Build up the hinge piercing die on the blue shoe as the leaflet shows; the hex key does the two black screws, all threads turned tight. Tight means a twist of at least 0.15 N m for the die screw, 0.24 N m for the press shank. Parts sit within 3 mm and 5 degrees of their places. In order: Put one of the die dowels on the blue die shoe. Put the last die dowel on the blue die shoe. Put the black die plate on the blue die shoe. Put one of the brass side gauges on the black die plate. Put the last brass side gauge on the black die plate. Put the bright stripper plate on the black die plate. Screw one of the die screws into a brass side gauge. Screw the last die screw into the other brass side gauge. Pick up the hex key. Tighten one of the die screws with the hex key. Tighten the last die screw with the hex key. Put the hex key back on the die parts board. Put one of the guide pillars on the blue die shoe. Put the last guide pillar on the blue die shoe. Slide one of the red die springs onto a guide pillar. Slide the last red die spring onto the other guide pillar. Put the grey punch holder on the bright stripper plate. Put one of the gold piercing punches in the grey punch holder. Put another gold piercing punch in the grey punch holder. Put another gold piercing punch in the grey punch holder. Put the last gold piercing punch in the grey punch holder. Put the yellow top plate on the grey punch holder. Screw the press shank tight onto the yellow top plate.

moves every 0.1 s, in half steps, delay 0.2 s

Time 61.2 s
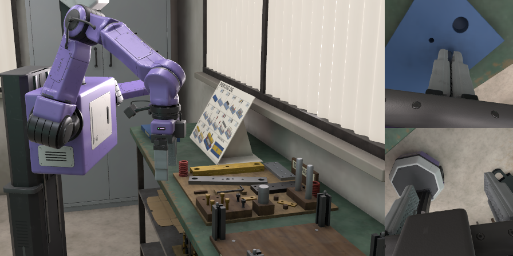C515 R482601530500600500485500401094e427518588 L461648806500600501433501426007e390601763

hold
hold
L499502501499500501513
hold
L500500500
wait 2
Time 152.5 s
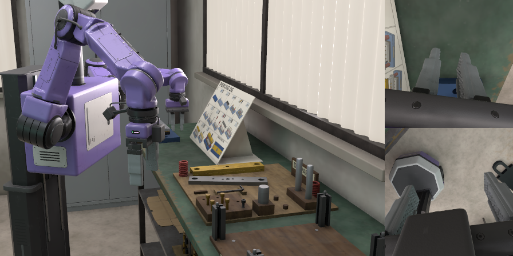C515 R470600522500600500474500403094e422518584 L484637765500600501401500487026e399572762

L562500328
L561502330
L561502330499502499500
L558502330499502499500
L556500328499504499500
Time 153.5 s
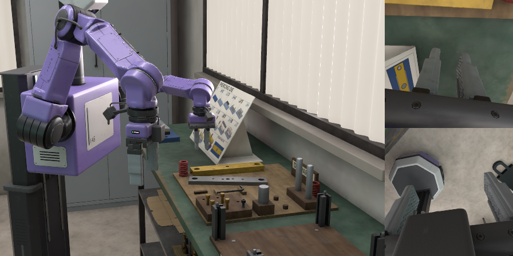C515 R470600522500600500474500403094e422518584 L508638697500600501400500491026e452585764

L547502324
L547500324
L547500324499502499500
L545502325e590514344
L544502323500504497500
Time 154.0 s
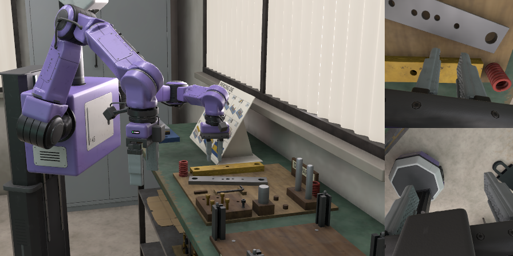C515 R470600522500600500474500403094e421518584 L518638663499600500400499492026e482592742

L542502325
L541502323499504499500
L541500323
L541502326
L539500333497502497500
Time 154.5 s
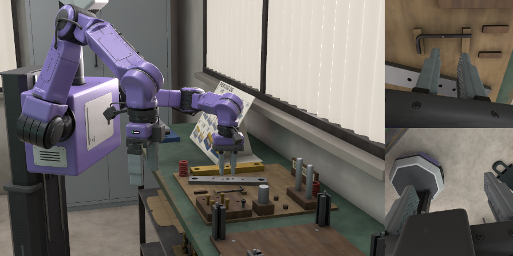C515 R470601522500600500474500403094e422518584 L526639628499600501400499494026e498592709

L536502350
L531502371
L522508406499502496500
L515514437
L510514466
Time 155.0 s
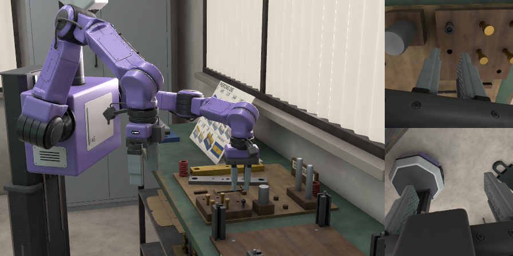C515 R470601521500600500474500403094e422518584 L533639597499600500400499495026e496589674

L506510486499502499500
hold
hold
hold
L500510497
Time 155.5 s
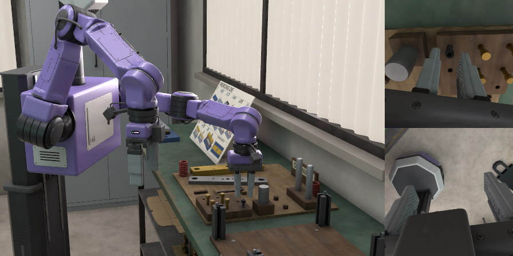C515 R470601522500600500474500403094e422518584 L535641591500600500400500496026e491588662

L500520497500498500500
L500526497
L501524499
hold
hold
hold
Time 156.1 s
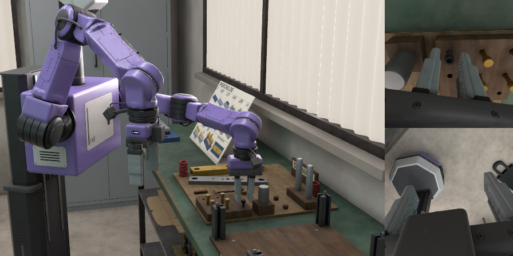C515 R470601521500600500474500403094e422518584 L535645590500600500400500496026e490590661

L500500500500500500474
hold
hold
hold
hold
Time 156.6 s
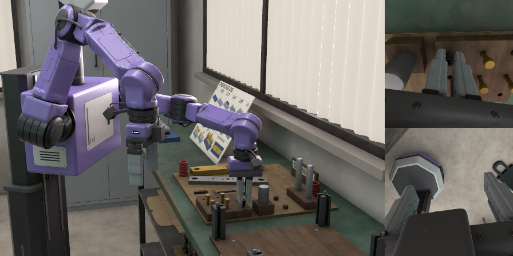C515 R470601522500600500474500403094e422518584 L535645590500600500400500495012e490590661

hold
L500486500
L500472500
L500456500
L497450503
L497446511
L495450521500496500500e519484532
Re499502501 L493462539500478500500e526496555
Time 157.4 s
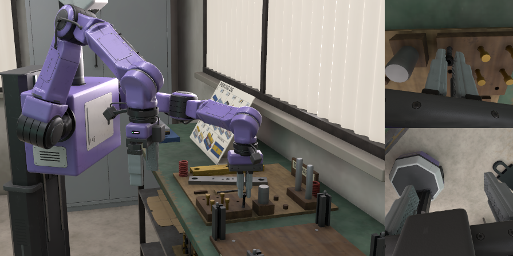C515 R470601522500600500474500403094e422518584 L535640590500600500400500496012e490588661

L489478559500456500500e532510576
L484488591500430500500e538522615
L477496622501410501500e536532639
L471498649501396501500
L468498663501388501500
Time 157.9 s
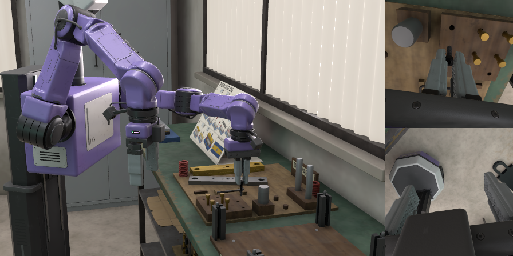C515 R470600521500600500474500403094e421518584 L533633599501600499403501477012e496587674

L466498667501384501500
L465498668503384503500
L464498667503384503500
L462498668503384503500e452534648
L461498667503382503500
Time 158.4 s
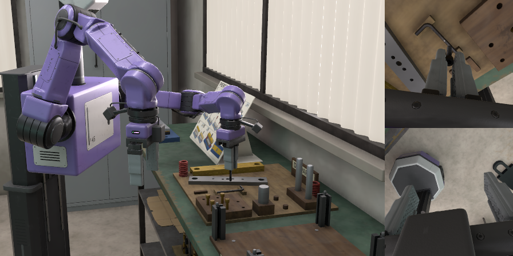C515 R470601522500600500474500403094e422517584 L527632630501600499445500416012e498595707

L459498668501382501500
L458498667501384501500e415494638
L458498667501384501500e401474638
L457498665503386503500e387452634
L455498661501388504500e373438625
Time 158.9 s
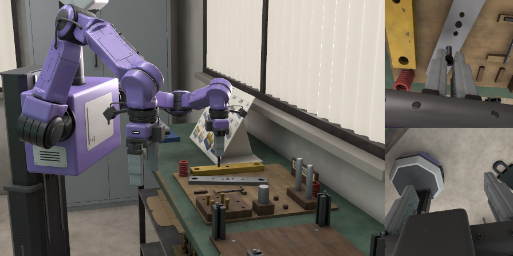C515 R470601522500600500474500403094e422518584 L520631663501600500523499403012e485600736

L456498650500394503500e368430605
L458498640501402501500
L458498634501406501500
L458498634501404501500
L455498643500400500500
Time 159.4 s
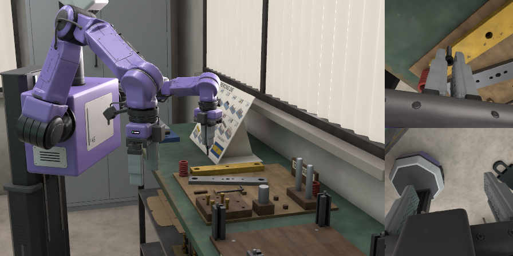C515 R470600522500600500474500403094e421518584 L511631694500600500583500445012e461589760

L450496649500394500500
L446496656500390500500
L444496658500388500500
L443496659501388501500
L443496659501390501500e383478483
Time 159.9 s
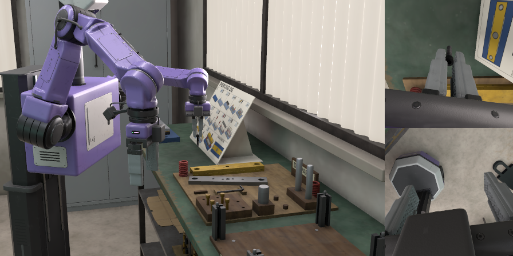C515 R470600522500600500474500403094e422518584 L502631723500600500599500512012e431576768

L440498659501390501500e398482478
L440498659501390501500e410488477
L439496657500390500500e424496477
L437496659500390500500e440498479
L436498657501390501500
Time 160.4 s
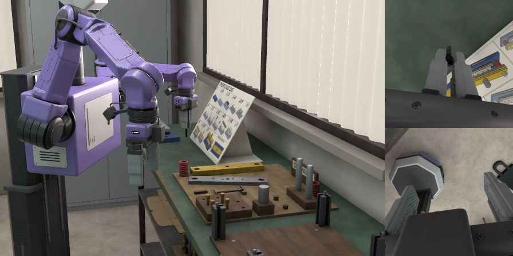C515 R470601522500600500474500403094e421518584 L490630755500600499562501579012e407572765

L434498656501390501500
L436498655501392501500
L439496649501396501500
L445498632501406501500
L455500610501420501500e506504503
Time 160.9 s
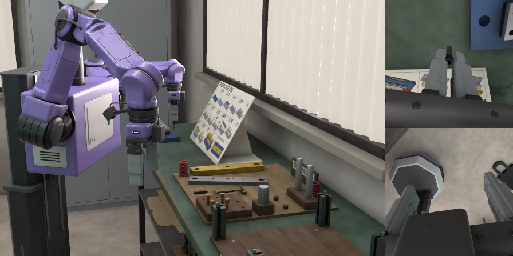C515 R470601522500600500474500403094e421518584 L478630787500600499489501599012e397572762

L470508577503446500500
L483516546503468500500
L493516522
hold
hold
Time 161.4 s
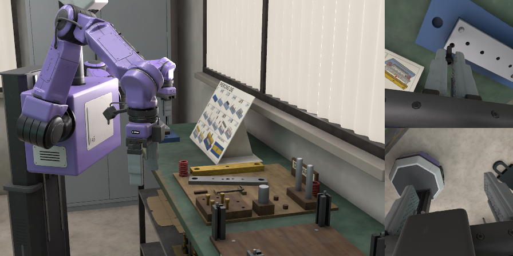C515 R470600522500600500474500403094e422518584 L469630807501600499442501581012e398574762

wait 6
L501500499
L501506499497500500500
L503510497
L501514499
L501514499
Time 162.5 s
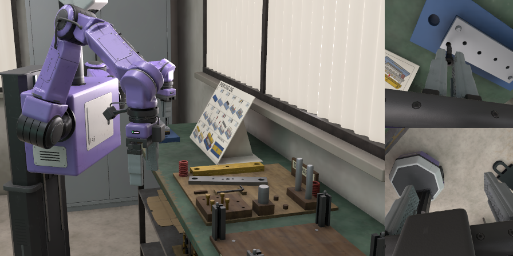C515 R470600522500600500474500403094e422518584 L469632809501600500440501580012e398575762

L500514500
L500514500
L500514500
L499516501
L499516501
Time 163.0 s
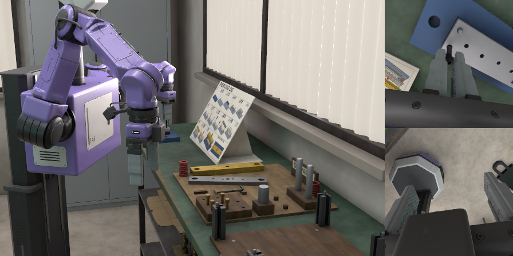C515 R470600522500600500474500403094e422518584 L469635808501600498440502580012e399576763

L499516499
L500514500
L500514500
L500514500
L500514500
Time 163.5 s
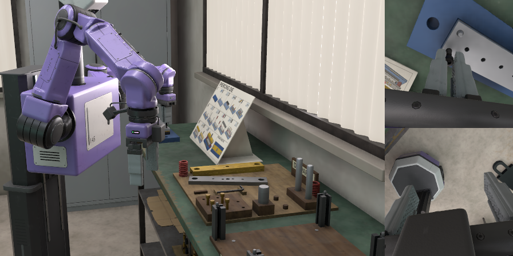C515 R470600522500600500474500403094e422518584 L469638808500600499440501580012e399578763

L500514500
L500514500
L500514500
L499514499
L499514499
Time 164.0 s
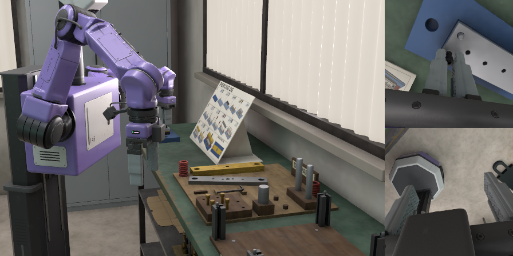C515 R470600522500600500474500403094e422518584 L469641809501600499440501580012e399579763

L500514500
L501510499
hold
hold
hold
